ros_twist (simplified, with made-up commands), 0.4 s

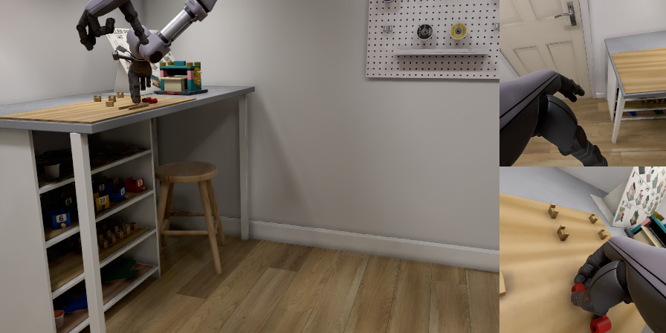R 168 -425 823, 1 0 -100, 17 -99 0, 11, tips 15 32 124, 21 58 125, 5 57 125, -11 40 63, -27 38 57. L 160 200 1010, -12 -41 -90, -98 22 3, 96, tips 15 10 124, 26 -104 125, 5 -104 126, -11 -40 66, -27 -38 59. Base. Camera 59 1289 998, -16 -96 -24, -99 16 -1

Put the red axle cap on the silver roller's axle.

right_twist: {linear: {x: 0.000, y: 0.000, z: 0.091}, angular: {x: 0.00, y: 0.00, z: 0.00}}
right_gripper: {position: 0.000}
right_thumb: {thumb_x: 0.002, thumb_y: 0.014, thumb_z: -0.007}
right_index: {index_x: 0.000, index_y: -0.008, index_z: -0.004}
right_middle: {middle_x: 0.000, middle_y: -0.007, middle_z: -0.003}
right_ring: {ring_x: 0.000, ring_y: 0.001, ring_z: -0.010}
right_little: {little_x: 0.000, little_y: 0.000, little_z: -0.006}
left_twist: {linear: {x: 0.000, y: 0.000, z: 0.000}, angular: {x: 0.00, y: 0.00, z: 0.00}}
left_gripper: {position: 0.096}
left_thumb: {thumb_x: 0.000, thumb_y: 0.000, thumb_z: 0.000}
left_index: {index_x: 0.000, index_y: 0.000, index_z: 0.000}
left_middle: {middle_x: 0.000, middle_y: 0.000, middle_z: 0.000}
left_ring: {ring_x: 0.000, ring_y: 0.000, ring_z: 0.000}
left_little: {little_x: 0.000, little_y: 0.000, little_z: 0.000}
cmd_vel: {linear: {x: 0.000, y: 0.000}, angular: {z: 0.000}}
